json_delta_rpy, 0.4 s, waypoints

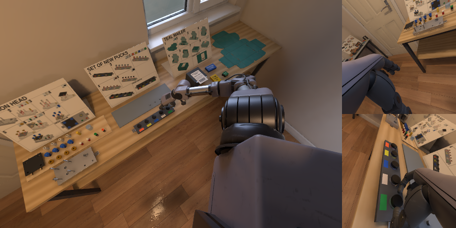R 316 -509 21, -2 -2 -100, 92 40 -3, 18, tips 15 23 108, 23 70 110, 5 43 74, -11 40 66, -27 37 59. L 320 310 187, 0 0 -100, -100 0 0, 96, tips 15 12 123, 26 -105 124, 5 -106 125, -16 -106 122, -40 -102 103. Base. Camera 176 -61 865, 11 -43 -89, -97 -25 0

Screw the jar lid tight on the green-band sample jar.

{"right": {"position": {"x": 1.8, "y": 3.5, "z": -0.2}, "rotation": {"roll": 0.8, "pitch": 0.2, "yaw": 44.4}, "thumb": {"thumb_x": -0.3, "thumb_y": -0.2, "thumb_z": 0.3}, "index": {"index_x": -0.3, "index_y": 0.1, "index_z": 0.0}, "middle": {"middle_x": 0.0, "middle_y": 0.0, "middle_z": 0.1}, "ring": {"ring_x": -0.1, "ring_y": 0.0, "ring_z": 0.1}, "little": {"little_x": -0.2, "little_y": -0.1, "little_z": 0.1}}, "left": {"position": {"x": 0.1, "y": 0.2, "z": -0.3}, "thumb": {"thumb_x": 0.0, "thumb_y": -0.1, "thumb_z": 0.0}}, "base": {"forward": 0.1, "left": 0.0, "turn_left": 0.0}}
